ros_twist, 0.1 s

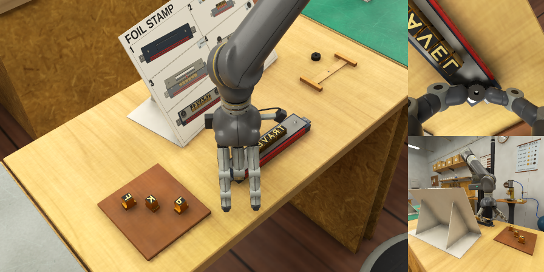R 456 466 29, 0 1 -100, -80 59 0, 21, tips 0 -22 157, 30 123 158, 0 22 160, -30 123 158. Camera -110 920 882, 58 -38 -72, -61 -79 -7

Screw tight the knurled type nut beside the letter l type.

twist: {linear: {x: 0.007, y: 0.003, z: -0.003}, angular: {x: 0.00, y: 0.00, z: -0.48}}
gripper: {position: 0.004}
thumb: {thumb_x: 0.000, thumb_y: 0.022, thumb_z: -0.015}
index: {index_x: 0.000, index_y: 0.000, index_z: 0.000}
middle: {middle_x: 0.000, middle_y: -0.029, middle_z: -0.016}
ring: {ring_x: 0.000, ring_y: -0.017, ring_z: 0.005}
